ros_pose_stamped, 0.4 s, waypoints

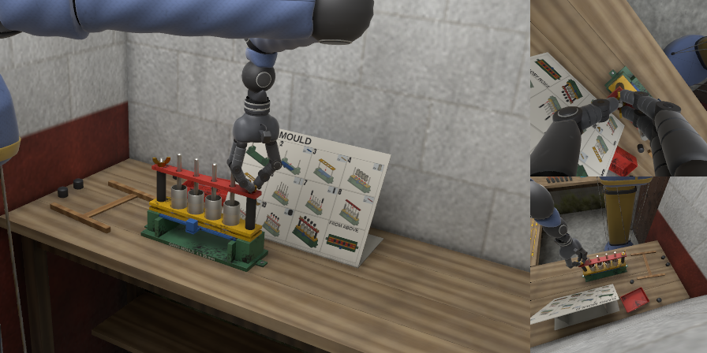R 653 -378 218, 0 -1 -100, -77 63 -1, 1, tips 0 -11 173, 15 10 176, -15 14 178. Base. Camera -565 -1238 860, 76 52 -39, 58 -81 6
pose: {position: {x: 0.6526, y: -0.3781, z: 0.2176}, orientation: {x: -0.428, y: 0.904, z: -0.004, w: 0.001}}
gripper: {position: 0.0008}
thumb: {thumb_x: 0.0000, thumb_y: -0.0112, thumb_z: 0.1735}
index: {index_x: 0.0152, index_y: 0.0101, index_z: 0.1765}
middle: {middle_x: -0.0152, middle_y: 0.0141, middle_z: 0.1777}
base: {forward: 0.0000, left: 0.0000, turn_left: 0.000}

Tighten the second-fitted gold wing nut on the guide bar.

pose: {position: {x: 0.6522, y: -0.3758, z: 0.2166}, orientation: {x: -0.474, y: 0.881, z: -0.003, w: 0.001}}
gripper: {position: 0.0000}
thumb: {thumb_x: 0.0000, thumb_y: -0.0033, thumb_z: 0.1705}
index: {index_x: 0.0152, index_y: 0.0025, index_z: 0.1734}
middle: {middle_x: -0.0152, middle_y: 0.0040, middle_z: 0.1731}
base: {forward: -0.0001, left: 0.0001, turn_left: 0.000}
